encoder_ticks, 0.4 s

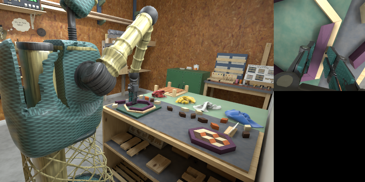R joints 135 -5 34 117 -46 -30 66, 574 68 65, 0 -1 -100, -6 100 -1, 32. Torso joints 595. Base. Camera -304 -841 508, 69 68 -27, 71 -70 4
3579,1997,2431,3378,1529,1706,2802,32,595,0,0,2048

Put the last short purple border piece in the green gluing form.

3591,2008,2439,3381,1537,1692,2793,32,595,0,0,2048
